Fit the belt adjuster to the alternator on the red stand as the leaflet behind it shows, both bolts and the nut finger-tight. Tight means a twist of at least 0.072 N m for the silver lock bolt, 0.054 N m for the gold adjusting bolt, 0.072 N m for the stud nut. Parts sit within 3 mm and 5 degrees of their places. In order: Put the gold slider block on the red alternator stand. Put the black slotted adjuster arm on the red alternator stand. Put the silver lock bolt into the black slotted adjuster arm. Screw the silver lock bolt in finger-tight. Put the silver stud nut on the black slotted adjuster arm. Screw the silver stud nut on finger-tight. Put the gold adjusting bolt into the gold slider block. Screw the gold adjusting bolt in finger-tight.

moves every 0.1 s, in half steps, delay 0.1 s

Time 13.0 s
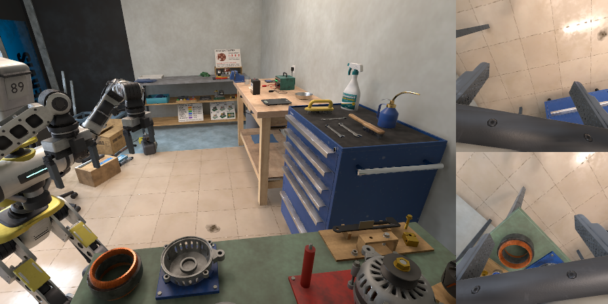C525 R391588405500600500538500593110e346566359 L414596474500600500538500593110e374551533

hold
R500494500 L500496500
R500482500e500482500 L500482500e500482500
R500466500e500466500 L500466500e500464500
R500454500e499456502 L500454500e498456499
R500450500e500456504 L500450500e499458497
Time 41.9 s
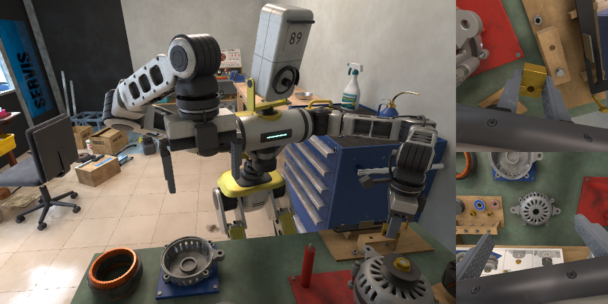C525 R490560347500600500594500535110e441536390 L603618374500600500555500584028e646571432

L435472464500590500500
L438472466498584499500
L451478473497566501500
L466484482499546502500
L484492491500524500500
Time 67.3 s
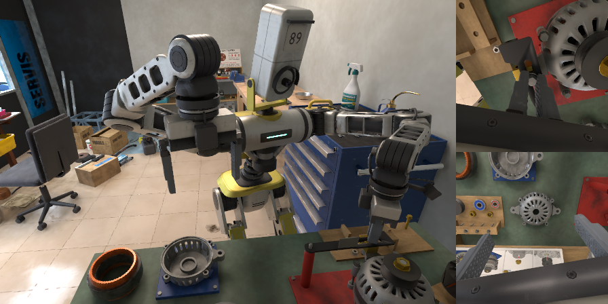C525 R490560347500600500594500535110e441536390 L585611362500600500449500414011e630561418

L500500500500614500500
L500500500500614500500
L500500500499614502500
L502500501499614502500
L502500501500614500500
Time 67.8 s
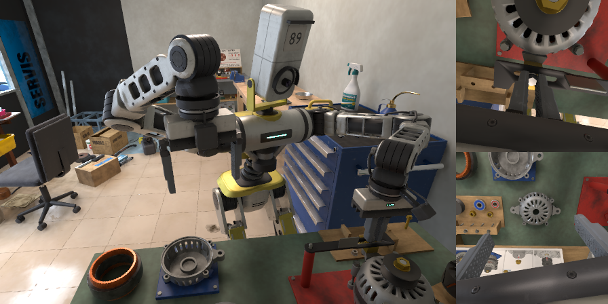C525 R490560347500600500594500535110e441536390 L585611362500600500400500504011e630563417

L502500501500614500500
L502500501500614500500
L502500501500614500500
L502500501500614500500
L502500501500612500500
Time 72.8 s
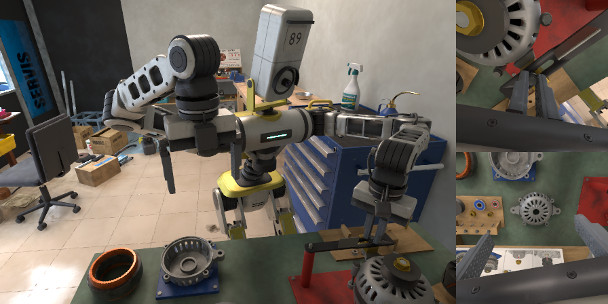C525 R490560347500600500594500535110e441536390 L585611362500600500448500585011e631565417

L502500501500614500500
L502500501500614500500
L502500501500614500500
L502500501500614500500
L502500501500614500500
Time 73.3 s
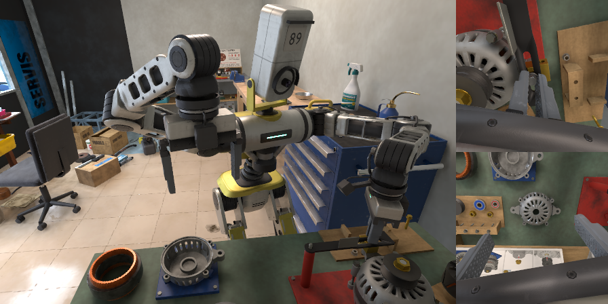C525 R490560347500600500594500535110e441536390 L585611362500600500551500586011e631567417

L502500501500606500500
L501500498500564500500
L501500498500522500500
hold
hold
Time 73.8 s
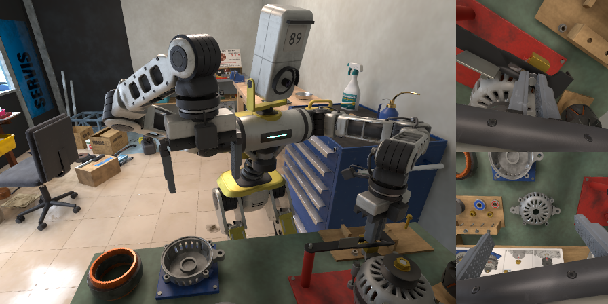C525 R490560347500600500594500535110e441536390 L585611362500600500591500541011e631568417

L502500501500452500515
L502500501500402500509
L500500500501386498500e499486502
L498500499500386500500
L498500499500386500500
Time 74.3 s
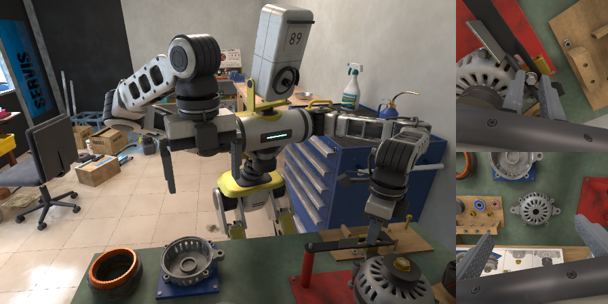C525 R490560347500600500594500535110e441536390 L585611362500600500545500589020e631566417

L500500500500386500500
L500500500500386500500
L500500500500386500500
L500500500500386500500
L500500500500386500500
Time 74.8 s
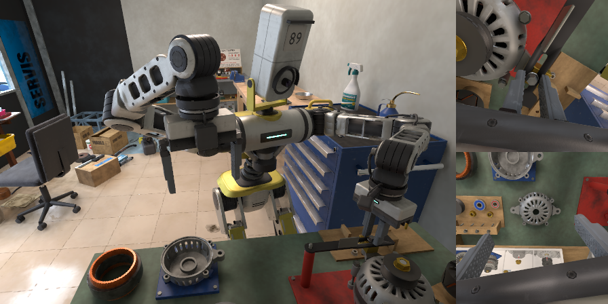C525 R490560347500600500594500535110e441536390 L585611362500600500451500587020e630565417

L500500500500386500500
L500498500500386500500
L500500500501386498500
L500500500501386498500
L500500500500388500500
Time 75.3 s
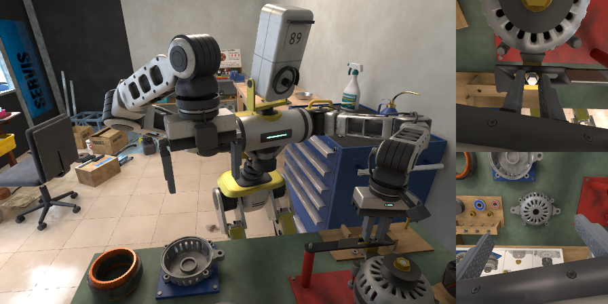C525 R490560347500600500594500535110e441536390 L585611362500600501401500487020e630563417

L500500500500388500500
L500500500500386500500e497484501
L500500500500386500500
L500500500501386498500
L500500500501402498480
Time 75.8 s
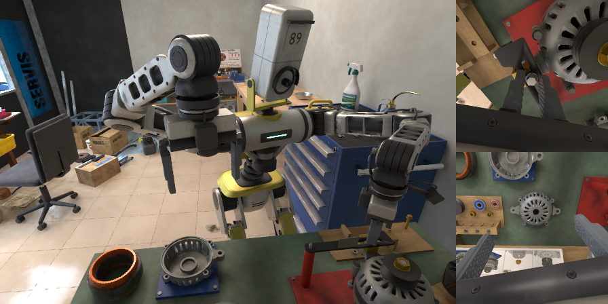C525 R490560347500600500594500535110e441536390 L585611362500600500454500411020e630561418

L500500500500482500500
L500500500499568502500
L500500500500606500500
L500500500500614500500
L500500500500614500500
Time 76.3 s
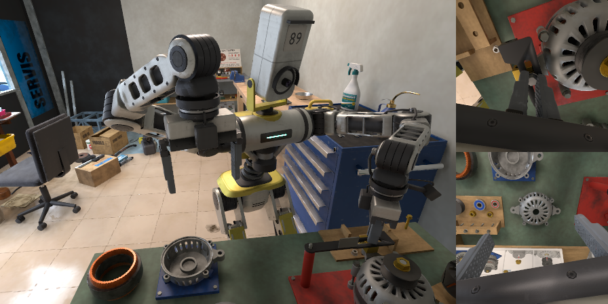C525 R490560347500600500594500535110e441536390 L585611362500600500440500420011e630562418

L500500500500614500500
L500500500500614500500
L500500500499614502500
L502500501500614500500
L502500501500614500500
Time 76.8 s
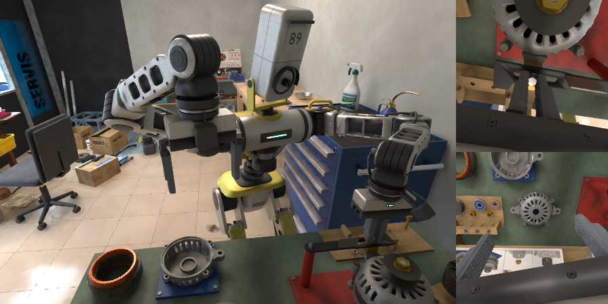C525 R490560347500600500594500535110e441536390 L585611362500600500401500515011e630564417

L502500501502614501500
L502500501500614500500
L502500501500614500500
L502500501500614500500
L502500501500614500500
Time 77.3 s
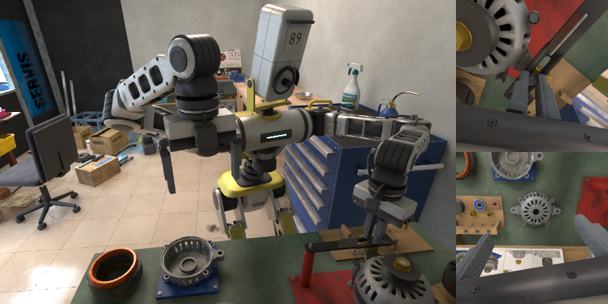C525 R490560347500600500594500535110e441536390 L584611362500600500467500594011e631566417

L502500501502614501500
L502500501500612500500e500498500
L502500501500612500500
L503500499500614500500
L503500499500606500500
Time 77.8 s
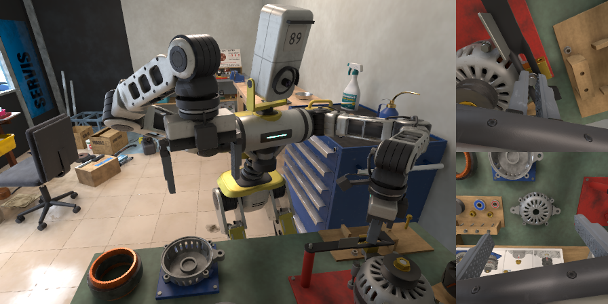C525 R490560347500600500594500535110e441536390 L585611362500600500568500574011e631567417

L503500499500566500500
hold
hold
L501500498500500500500
hold
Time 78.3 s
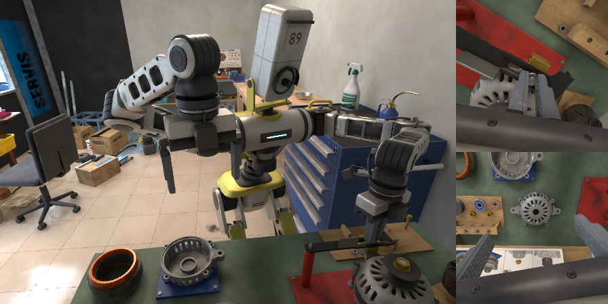C525 R490560347500600500594500535110e441536390 L585611362500600500591500541011e631567417

hold
L503500499500450500514
L503500499500402500509
L503500499501386498500
L498500499500386500500
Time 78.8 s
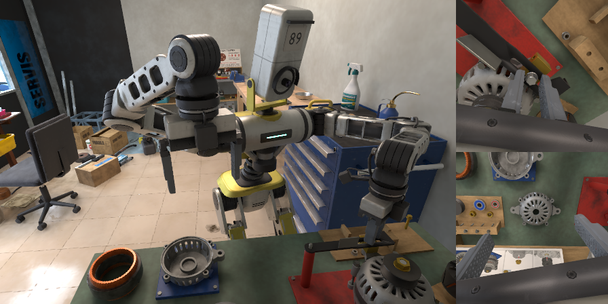C525 R490560347500600500594500535110e441536390 L585611362500600500572500570020e631567417

L497500501500386500500
L500500500500386500500
L500500500500386500500
L500500500500386500500e501488503
L500500500500386500500
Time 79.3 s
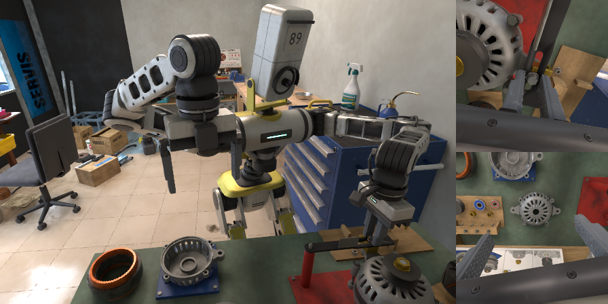C525 R490560347500600500594500535110e441536390 L585611362500600500472500596020e631566417

L500500500501386498500
L500500500500386500500
L500498500500386500500
L500500500500386500500
L500500500501386498500
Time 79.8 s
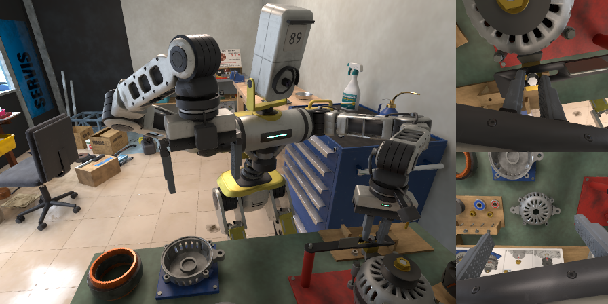C525 R490560347500600500594500535110e441536390 L585611362500600500402499520020e631564417

L500500500501386498500
L500500500500386500500
L500500500500386500500
L500500500500386500500
L498500499501386498500e496486500
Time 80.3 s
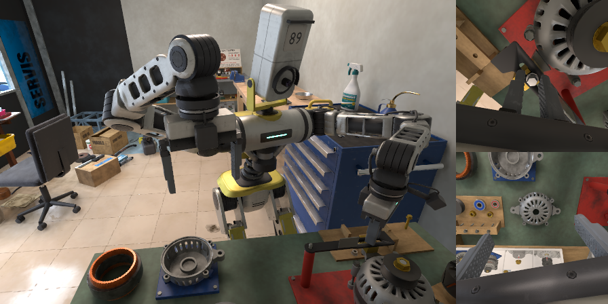C525 R490560347500600500594500535110e441536390 L585611362500600500445500416020e631562418

L500500500501402498480
L500500500500482500500
L500500500499568502500
L500500500500608500500
L500500500500614500500
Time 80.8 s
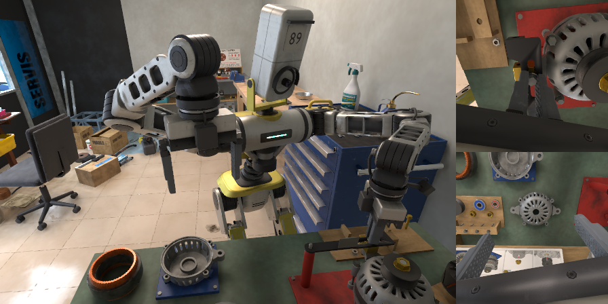C525 R490560347500600500594500535110e441536390 L585611362500600500459500409011e630562418

L500500500500614500500
L500500500500614500500
L500500500500614500500
L500500500500614500500
L502500501502614501500
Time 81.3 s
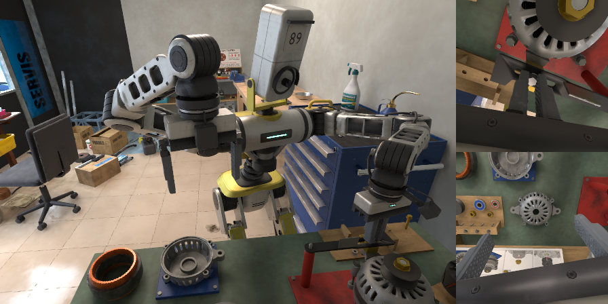C525 R490560347500600500594500535110e441536390 L585611362500600500402500483011e630564417

L502500501502614501500
L502500501500614500500
L502500501499614502500
L502500501500614500500
L502500501500614500500e500498500
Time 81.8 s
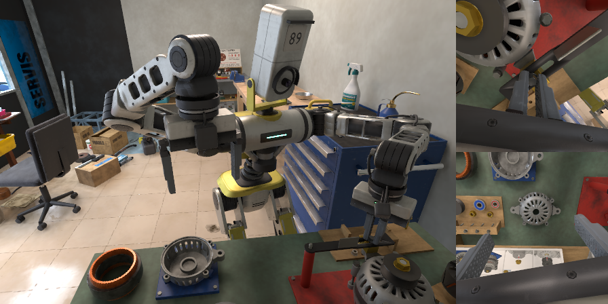C525 R490560347500600500594500535110e441536390 L584611362500600500448500585011e631566417

L502500501500614500500
L502500501500612500500
L502500501500612500500
L503500499500614500500
L503500499500614500500
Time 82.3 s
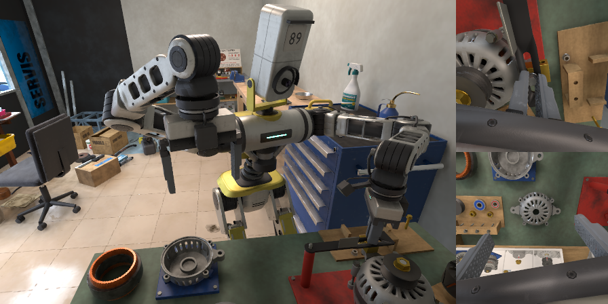C525 R490560347500600500594500535110e441536390 L584611362500600500550500586011e631567417

L503500499500606500500
L503500499500566500500
hold
L501500498500504500500
hold
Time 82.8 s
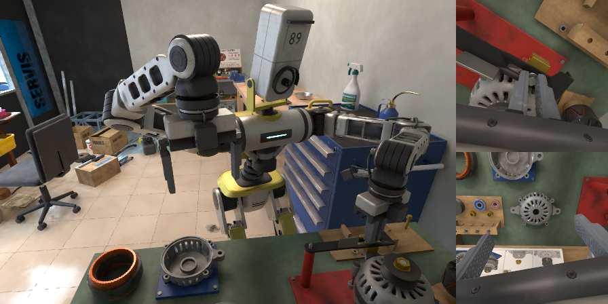C525 R490560347500600500594500535110e441536390 L585612362500600500591500541011e631568417

hold
L503500499500450500514
L503500499500402500509
L501500498500384500500
L498500499500384500500
